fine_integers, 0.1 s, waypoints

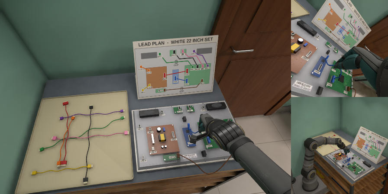R 514 44 992, 0 0 -100, 98 -21 0, 0, tips 13 36 105, 14 44 106, 5 38 53. Base. Camera 255 290 1601, 58 -7 -81, -12 -99 0
51417,4420,99207,-24385,-19739,11,0,1344,3646,10546,1378,4399,10573,535,3779,5301,0,0,0

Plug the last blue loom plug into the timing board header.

51432,4633,98172,-24473,-19682,1,0,1402,5005,9976,1670,2837,9935,536,3781,5289,-7,7,-5
